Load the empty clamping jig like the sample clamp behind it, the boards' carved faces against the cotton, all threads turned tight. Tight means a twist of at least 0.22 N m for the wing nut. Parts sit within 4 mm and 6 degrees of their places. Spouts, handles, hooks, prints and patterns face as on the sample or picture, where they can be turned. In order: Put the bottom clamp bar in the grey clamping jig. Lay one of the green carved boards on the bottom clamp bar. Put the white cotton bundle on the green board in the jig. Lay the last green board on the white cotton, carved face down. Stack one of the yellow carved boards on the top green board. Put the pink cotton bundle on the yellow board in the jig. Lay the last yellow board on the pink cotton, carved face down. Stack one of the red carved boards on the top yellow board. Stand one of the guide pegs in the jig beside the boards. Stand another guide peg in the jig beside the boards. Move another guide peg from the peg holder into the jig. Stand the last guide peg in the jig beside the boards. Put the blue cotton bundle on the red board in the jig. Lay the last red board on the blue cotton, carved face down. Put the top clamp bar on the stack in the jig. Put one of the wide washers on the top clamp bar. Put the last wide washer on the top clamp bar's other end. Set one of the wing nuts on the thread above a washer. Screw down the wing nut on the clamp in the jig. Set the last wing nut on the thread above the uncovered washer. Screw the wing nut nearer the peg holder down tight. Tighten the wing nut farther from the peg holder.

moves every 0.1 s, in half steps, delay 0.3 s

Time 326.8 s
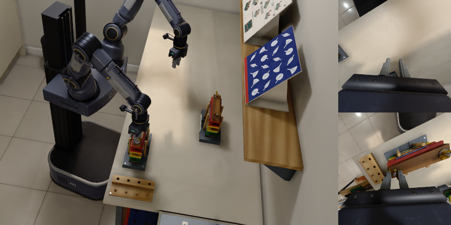C546 R515838516500600500547500588021e457733542 L559827641500600500560500580024e512731692

hold
hold
hold
R497498500500508500500
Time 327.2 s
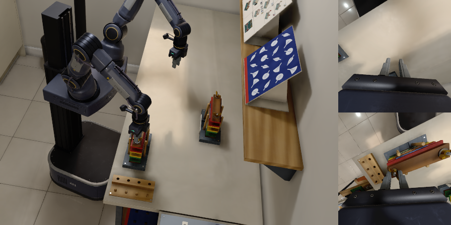C546 R515838516500600500543500590020e457733541 L559827641500600500560500580024e512731692

R497498500500514500500
R497498500500514500500
hold
hold
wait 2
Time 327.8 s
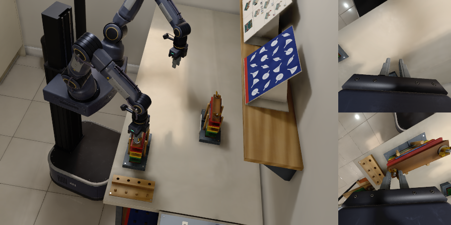C546 R515838516500600500548500587021e458733542 L559827641500600500560500580024e512731692

R497500500
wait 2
R497500500499498499510
R497498500499490499500
R497490500500480500500
R497480500500472500503
R499468501500474500500
R499462501500478500487
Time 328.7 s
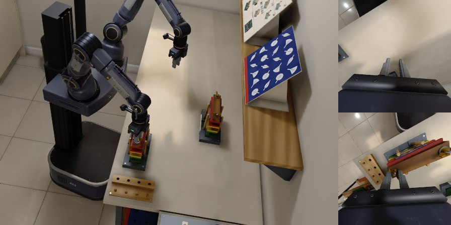C546 R515838516500600500543500590020e457733542 L559827641500600500560500580024e512731692

R500468506500482500500
R499480513500482500500
R501490523500474500500
R502496527500466500500
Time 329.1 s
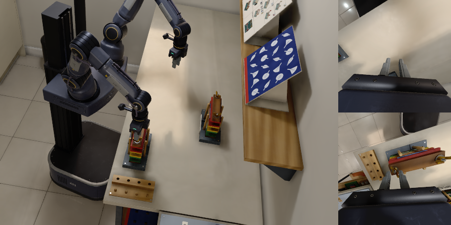C546 R515832516500600500527500596018e453731542 L559827641500600500560500580024e512731692

R503498530500462500500
R501500531500462500500
R503498532499462499500
R501498531500460500500
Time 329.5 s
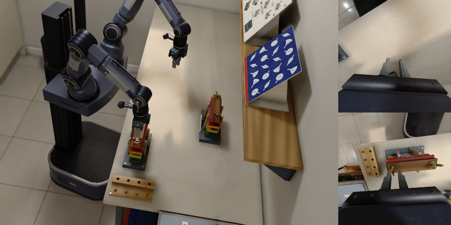C546 R515830520500600500507500600018e452731543 L559827641500600500560500580024e512731692

R503498532500460500500
R501500531500462500500
R503500532500460500500
R501498531500460500500
